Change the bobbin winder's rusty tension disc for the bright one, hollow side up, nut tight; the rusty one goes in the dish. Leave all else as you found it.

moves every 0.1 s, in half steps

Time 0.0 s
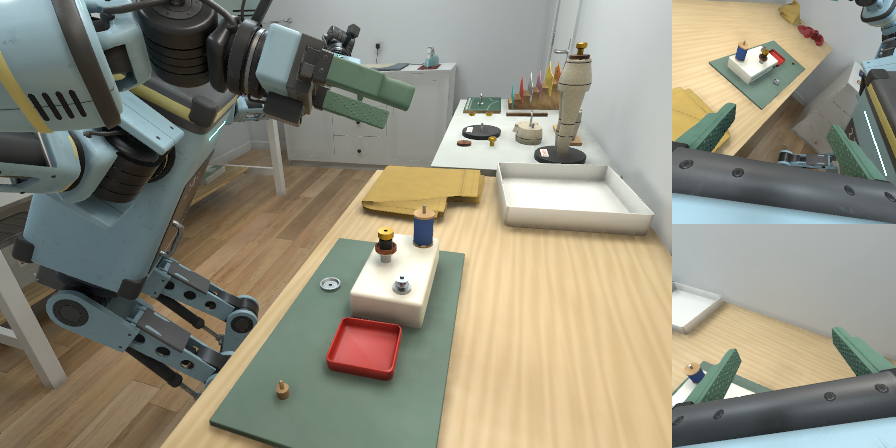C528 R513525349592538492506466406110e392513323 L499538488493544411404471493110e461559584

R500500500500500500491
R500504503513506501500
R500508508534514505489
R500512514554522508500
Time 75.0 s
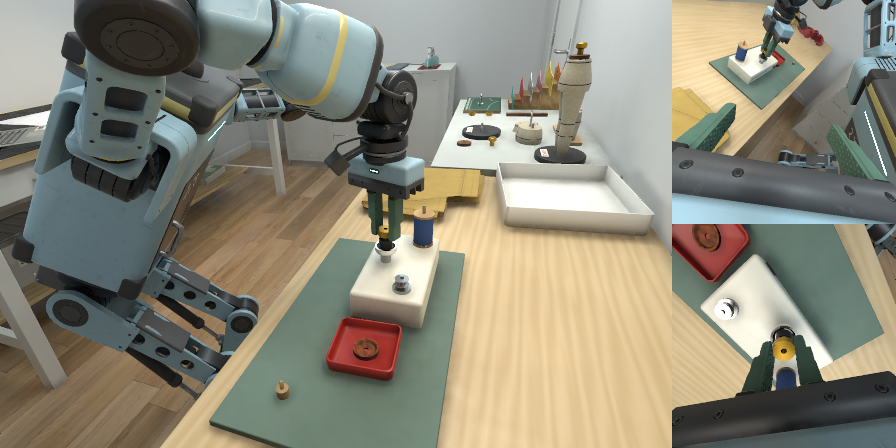C528 R515582388500600500438500578025e457495349 L499538488493544411404471493110e461559584

R499504501501616501500
R499504501501616501500
R499504501503616500500e499484521
R499504501503616500500e499496504
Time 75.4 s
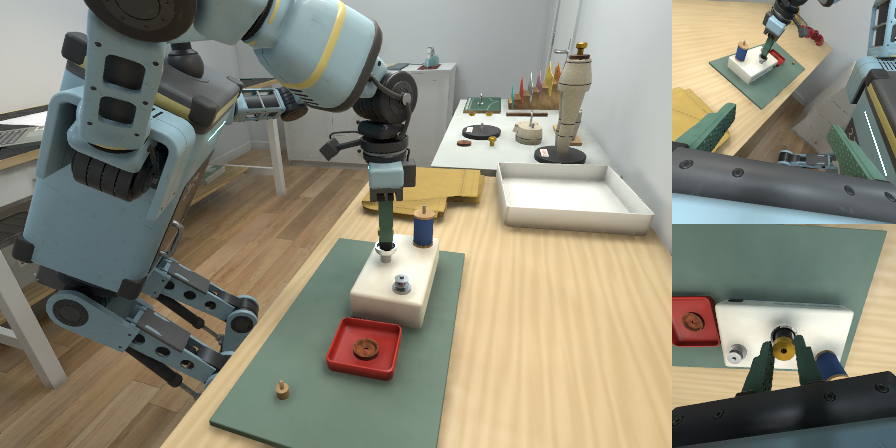C528 R515582388500600499520501598025e456489356 L499538488493544411404471493110e461559584

R499504501503616500500e500502497
R499504501503616500500e501502496
R499504501503616500500e501502496
R500504503503616500500e500502497
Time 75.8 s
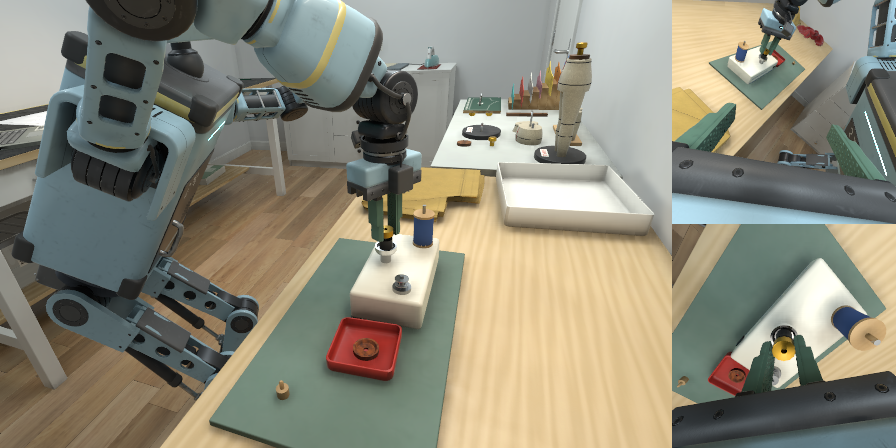C528 R515582388500600499588501548025e456489356 L499538488493544411404472493110e461559584

R500504503503616500500e499504496
R500502503503616500500e499502496
R500502503501608499500e499500496
R500502503501568499500
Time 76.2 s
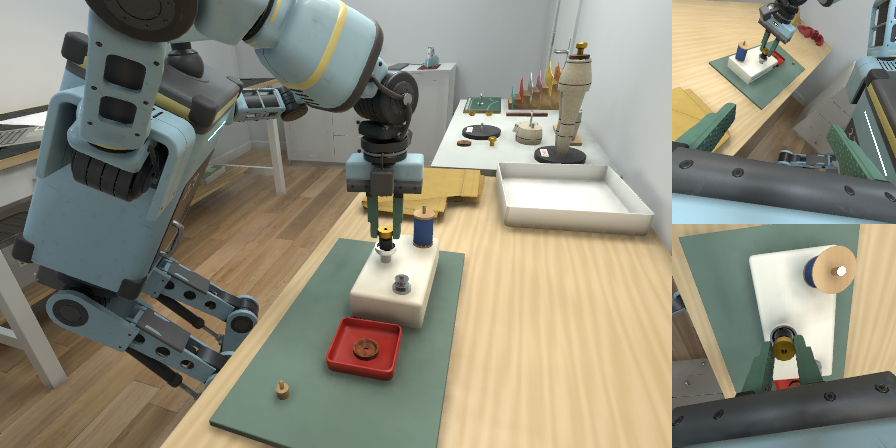C528 R515582388499600499594500466025e456489356 L499538488493544411404472493110e461559584

hold
R500502503501504499500
hold
R500502503501492499510e500510489
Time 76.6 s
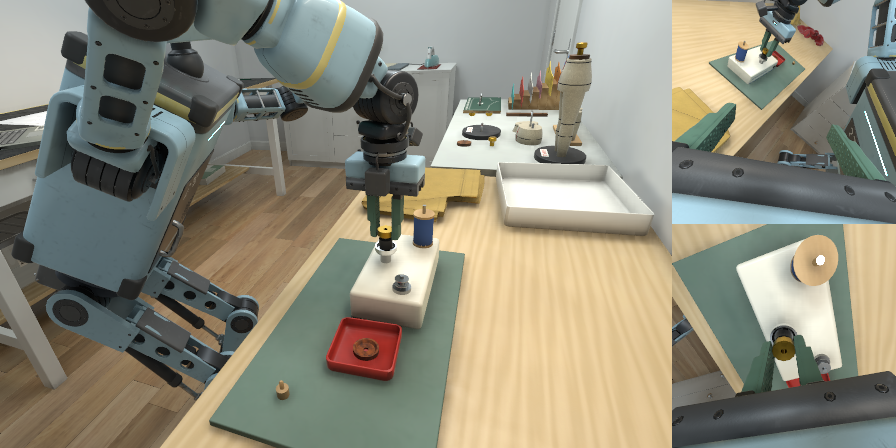C528 R515582388500600500590500456025e456489356 L499538488493544411404472493110e461559584

R499502504501452499508e505548446
R500502503501408499500e509588414
R501500496499390499500e509584428
R501500496499388499500
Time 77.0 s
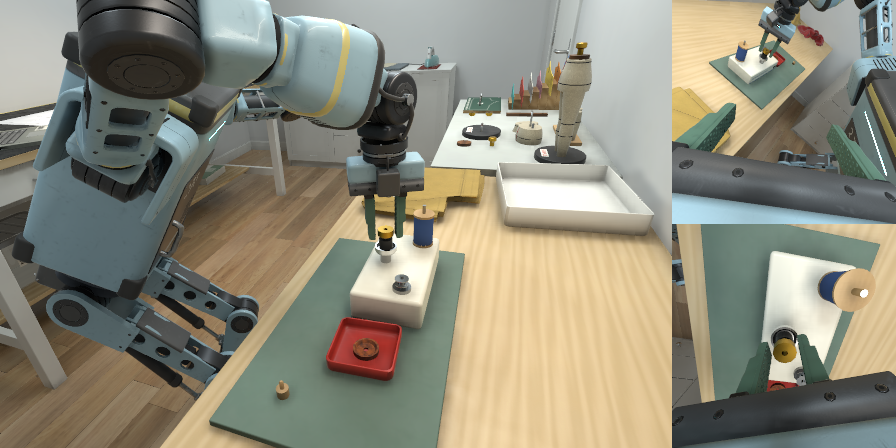C528 R515582388500600500599500513033e458503343 L499538488493544411404471493110e461559584

R500498500500388500500
R500498500500386500500
R500500500499386499500
R500502500499384499500
